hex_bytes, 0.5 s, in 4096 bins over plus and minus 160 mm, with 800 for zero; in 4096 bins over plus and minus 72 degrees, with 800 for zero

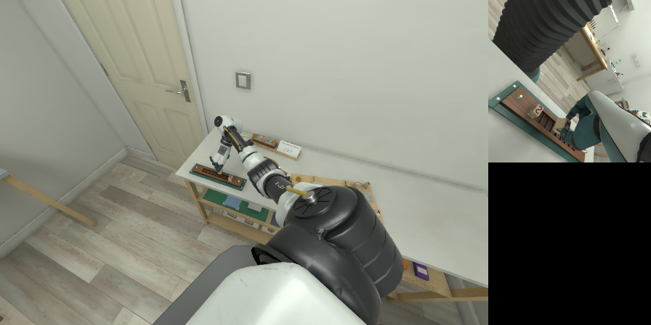R -119 636 520, -25 96 10, -37 0 -93, 8, tips 15 31 124, 16 63 126, 7 45 63, -10 42 56, -22 42 51. Base. Head -46 48. Camera 720, 0 75 66, 100 0 0

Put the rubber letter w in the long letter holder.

8248218BD7F6812801FFF800800800800800800800800800800800800800800800800800800800800
